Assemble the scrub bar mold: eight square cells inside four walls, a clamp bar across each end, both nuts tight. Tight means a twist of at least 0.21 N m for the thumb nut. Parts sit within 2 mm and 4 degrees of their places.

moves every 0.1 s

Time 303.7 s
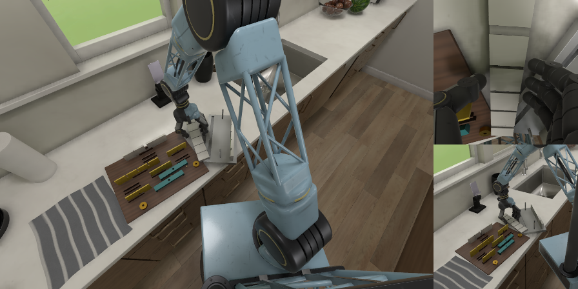C557 R474678386518598494593485533060t500457675i530541678m500541678r470542678e506523328

hold
hold
R500501500
R501503500
R502505500e501502505
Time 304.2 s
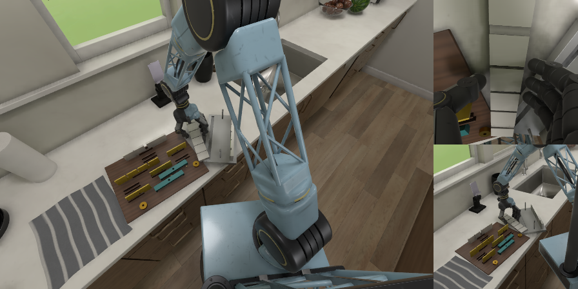C557 R474678386518598494593485533061t500457675i530541678m500541678r470542678e506523328

R502506500e501503505
R502506499e500503504
R502505499
hold
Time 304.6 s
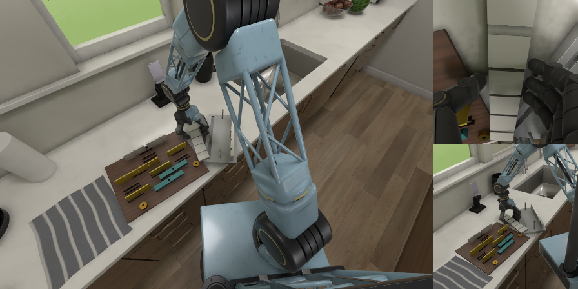C557 R475680386518598494593485533061t500457675i530541678m500541678r470542678e506524329

R500500500t500499501
Rt500499501
hold
Rt500498501
hold
Rt500497500
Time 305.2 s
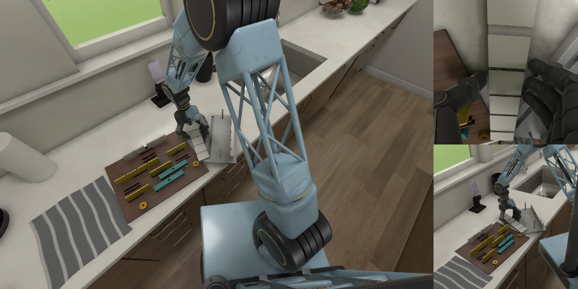C557 R474680386518598494593485533061t500457676i530541678m500541678r470542678e506524329

Rt500503500i500497500m500497500r500497500
Rt500505500i500495500m500495500r500495500
R501500500r500495500
Rt500505500i500495500m500495500r500495500
R501500501t500505500i500495500m500495500r500495500
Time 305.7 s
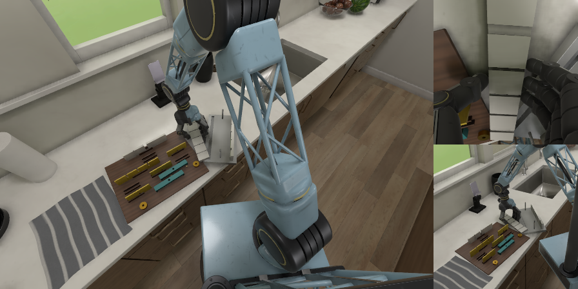C557 R475680386518598494593485533052t500461676i530537678m500537678r470537678e506524329

Rt500502500i500495500m500495500r500495500
Rt500501500i500500501m500499500r500499500
Rt500508498i500498499m500497499r500497499
Rt500516496i500494498m500494498r500494498
Rt500522494i500490498m500490498r500490498
Rt500520494i500490498r500490498
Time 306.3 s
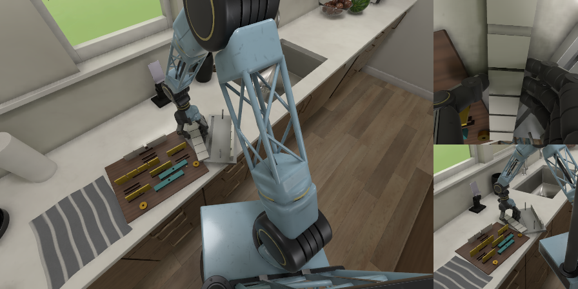C557 R475680386518598494593485533048t500463676i530535678m500535678r470534678e506524329

Ri500489498m500489498r500489498
hold
Rt500519495
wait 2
R500497500
R500494500
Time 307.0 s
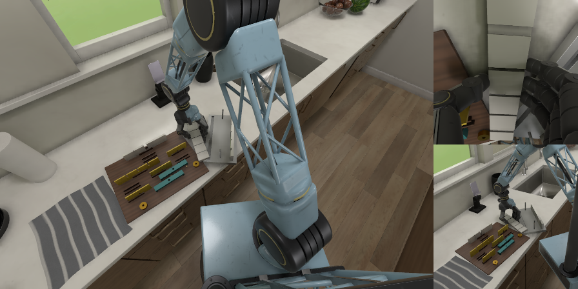C557 R475680386518598494593485533047t500464676i530535678m500535678r470534678e506524329

R500490500
R500488499
R500484500
R500481500
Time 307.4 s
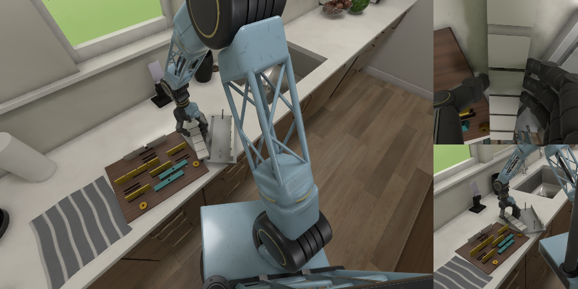C557 R474674386518598494593485533047t500464676i530535678m500535678r470534678e507522327

R501476500
R501474499
R500472500
R500473500
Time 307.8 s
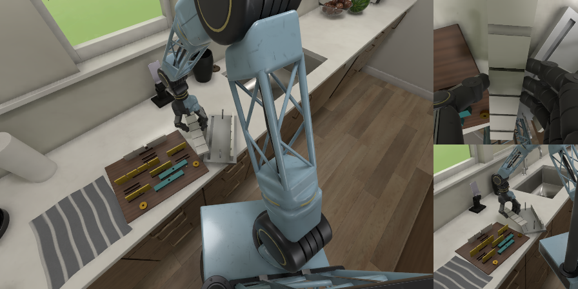C557 R474664386518598494593485533047t500464676i530535678m500535678r470534678e511517322

R500476500
R501480500
R500486500
R500491500
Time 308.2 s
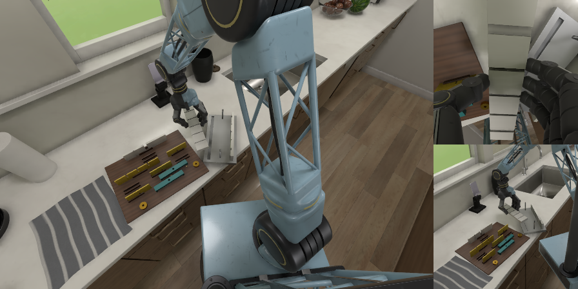C557 R474657386518598494593485533047t500464676i530535678m500535678r470534678e513514318

R500496500
hold
hold
R500498500
R502495500500501500500
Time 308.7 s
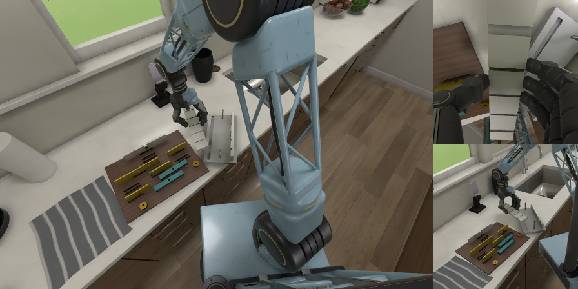C557 R475656386518598494593485533047t500464676i530535678m500535678r470534678e513514317

R508492500500502500500
R517492501500504501500
R528493502500506502500
R536495502501508503500
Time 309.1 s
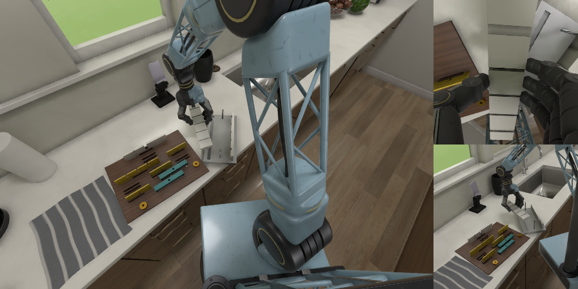C557 R483653386516599493595487527047t500464676i530535678m500535678r470534678e517512315

R540496501501509504500
R541495501501509504500
R542495502500510503500
R542496503500510503500
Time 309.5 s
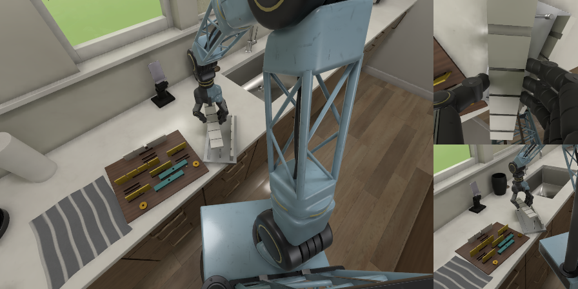C557 R499652386509599493599492513047t500464676i530535678m500535678r470534678e526508311

R541498502501509503500
R540499502501509503500
R536503501501508503500
R533506502500507503500
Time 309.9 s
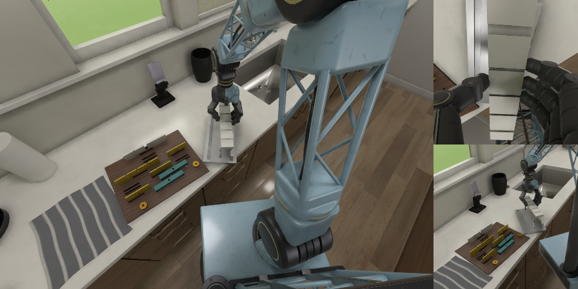C557 R514653387504600494600496501047t500464676i530535678m500535678r470534678e533506308

R531509501500507502500
R528511501500506502500
R517517501501504501500
R507521500
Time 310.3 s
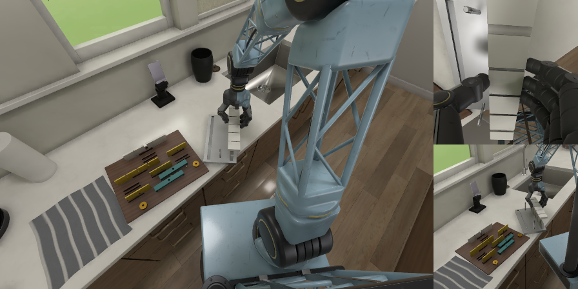C557 R523658387500600494600499494047t500464676i530535678m500535678r470534678e536506311

R500516500
R500509500
hold
hold
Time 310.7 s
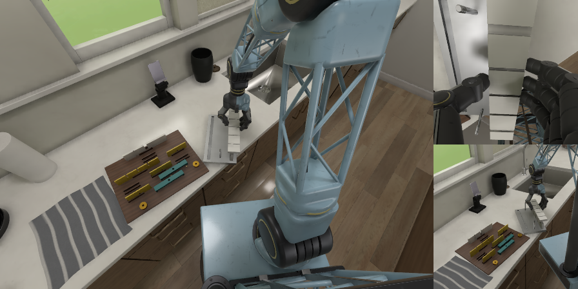C557 R524662387501600494600499494047t500464676i530535678m500535678r470534678e535508314

hold
hold
R499502499
R499504499
R499506499499501500500
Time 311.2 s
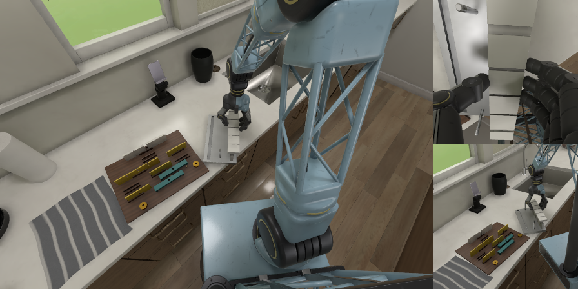C557 R523663387501600494600499494047t500464676i530535678m500535678r470534678e535508314

R499505500e503502505
R499506500
R500506500
R500506499
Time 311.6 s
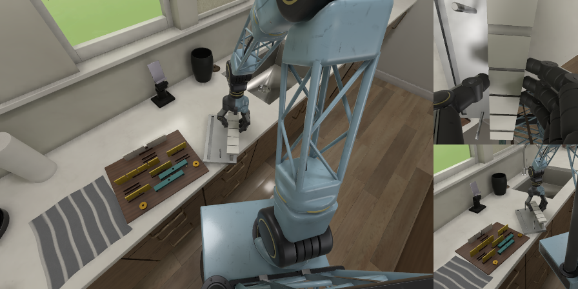C557 R523665387501600493600499493047t500464676i530535678m500535678r470534678e535509317

R500505500
hold
R500499500
hold
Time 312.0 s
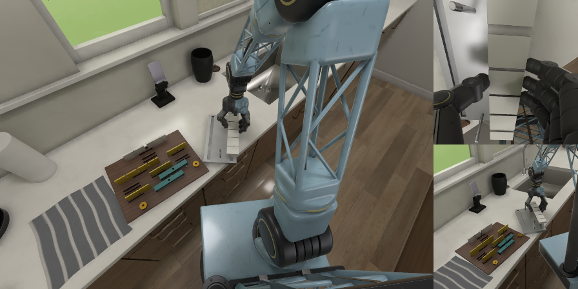C557 R523667387501600493600499493047t500464676i530535678m500535678r470534678e535509317

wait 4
Rt500516496i500490498m500490498r500490498
R501500500t500507499i500496499m500496499r500496499
Rt500499500i500501500m500501500r500501500
hold
Ri500501500m500501500r500501500
Rt500499500i500501500m500501500r500501500
Rt500498500i500502500m500502500r500502500
Rt500494500i500507500m500506500r500507500
Rt500493500i500506500m500506500
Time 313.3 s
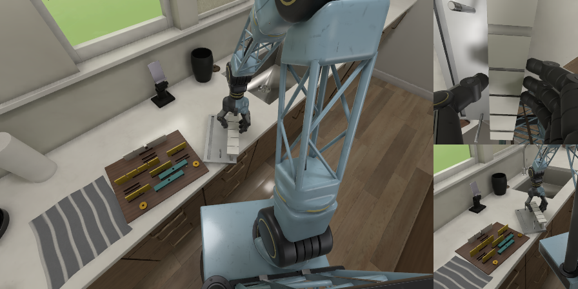C557 R523667387501600493600499493055t500460676i530539678m500538678r470538678e535509317

Rt500495500i500504500r500505500
Rm500502500
hold
hold
R500496500
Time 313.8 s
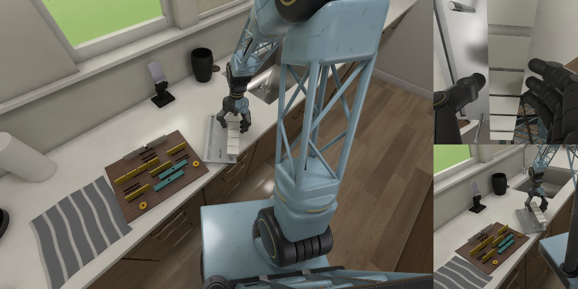C557 R523667387501600493600499493063t500456676i530542678m500542678r470542678e535509317

R500491500
R500484500
R500480499
R500482500
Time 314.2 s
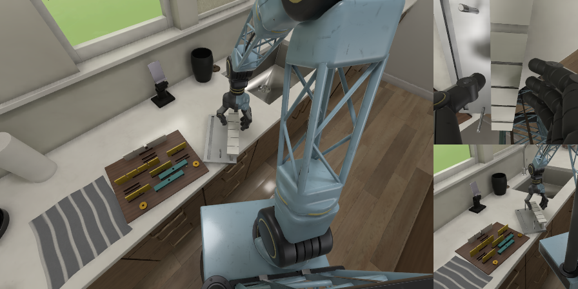C557 R523660387501600494600499493063t500456676i530542678m500542678r470543678e536508313

R500487500
R500494500500500500500
hold
R500500500
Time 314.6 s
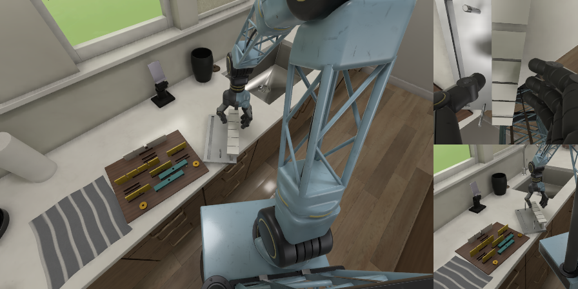C557 R523658387501600494600499493063t500456676i530542678m500542678r470543678e536506311

hold
hold
R502499499500500502500t500503500i500497500m500497500r500496500
R504498499501500504500t500507500i500493500m500493500r500493500
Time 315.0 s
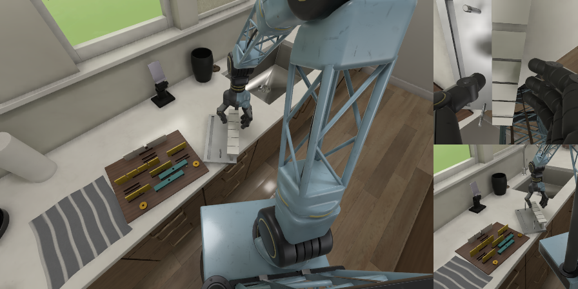C557 R523658387499600494600500493062t500456676i530541678m500541678r470541678e537506311

R510496496502500509500t500510500i500490500m500490500r500490500
R515493493502500514500t500512500i500488500m500488500r500488500
R520491491502501519500t500502500i500499500m500499500r500498500e526494486
R522491492503501522500t500509498i500496499m500496499r500495499e523495488
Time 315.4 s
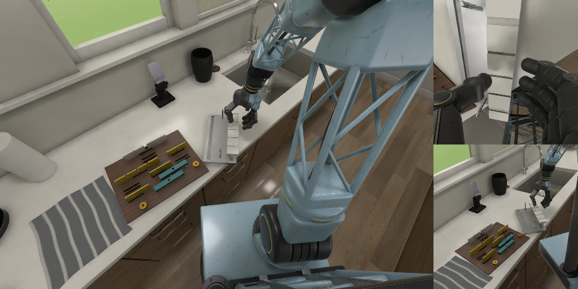C557 R529655384479598497598521493044t500465676i530532678m500532678r470532678e544504306

R521493492503501523500t500502500i500498500m500498500r500498500e520498495
R520497492503501524500t500501500i500499500m500499500r500499500e518502505
R519501493503501525500t500507498i500496499m500496499r500496499e517506516
R517505494503501527500t500501500i500499500m500499500r500498500e521512528
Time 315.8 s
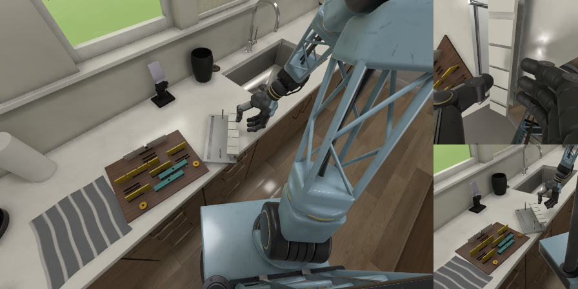C557 R536654381448586502585552493036t500470675i530530677m500529677r470529678e552505307

R514509496503501527500t500502500
R511515497502501527500t500508498i500496499m500496499r500495499
R507519498502500526500t500500501i500499500m500499500r500499500
R503522499502500524500t500503500i500498500m500498500r500498500
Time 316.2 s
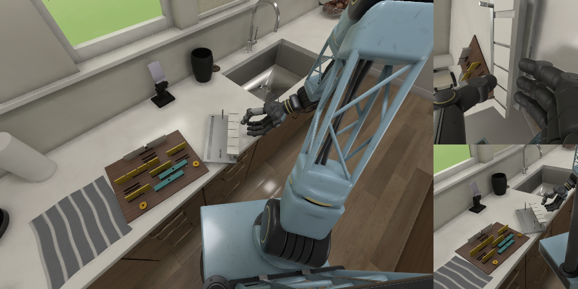C557 R539659380421561506561579495031t500474675i530527677m500527677r470526677e565513323

R501523499502500522500t500496502i500500501m500500501r500502501
R497523499501500517500t500497501
R494522500500500512500
R493516500500500506500
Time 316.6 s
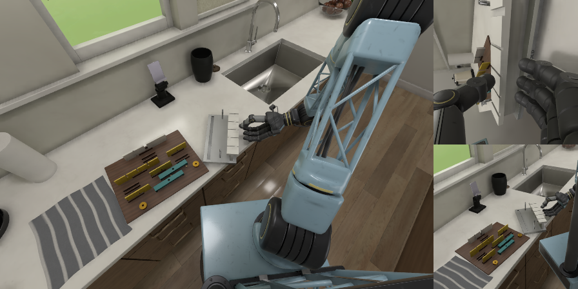C557 R537668380410543506543590496033t500471676i530527678m500527678r470527678e578528340

R495510500
hold
hold
hold
hold
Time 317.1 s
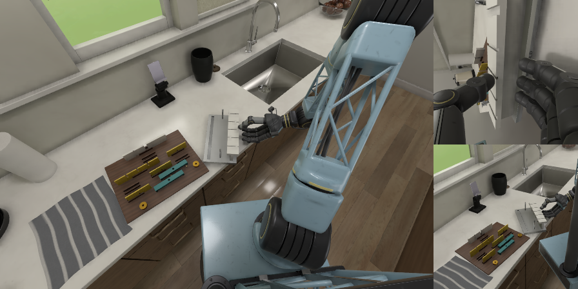C557 R536669380410542507542591496034t500471676i530527678m500527678r470527678e580530342

R499500499
R497500499
R495499500
R493499500
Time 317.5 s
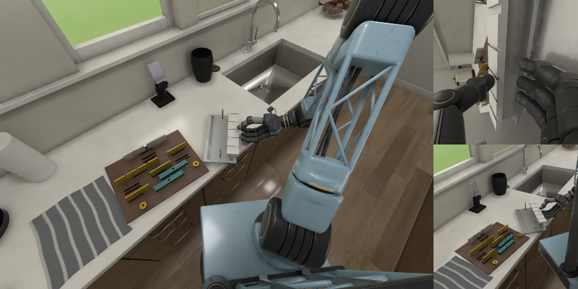C557 R535669380410543507542590496034t500471676i530527678m500527678r470527678e579530342

R493499500
R494500499
R495500500
R494500500
